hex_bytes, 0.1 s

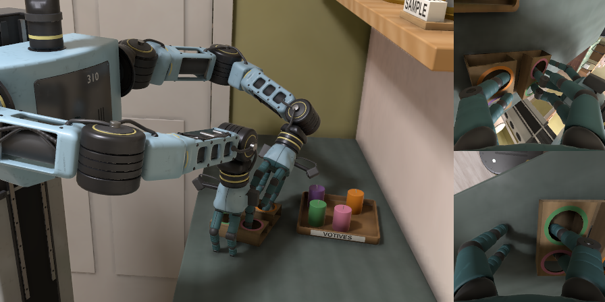R 30 579 904, 1 100 2, 39 -2 92, 62, tips 19 -40 131, 19 38 131, -19 41 131, -19 -40 131. L 87 530 983, -45 72 -52, -13 -63 -76, 60, tips 19 38 131, 19 -38 131, -19 -35 131, -19 39 131. Base. Camera 593, 1 39 92, 100 -3 0

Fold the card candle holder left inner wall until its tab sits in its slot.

80080080080080080065F8008008008008008008008008008008008007FF7FF7FA7F97F87FE775800800800800800800800800800800800800800800800
